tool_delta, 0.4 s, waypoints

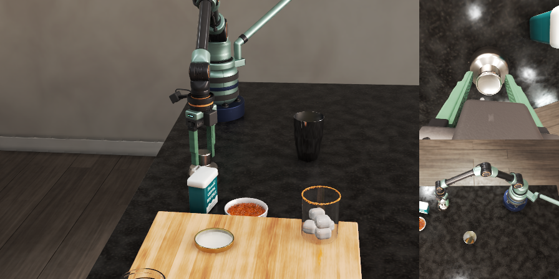R -40 708 1559, 0 100 1, -64 0 -77, 53. Camera 781, -1 39 92, 100 3 0

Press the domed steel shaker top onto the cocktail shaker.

R502498485500500500477
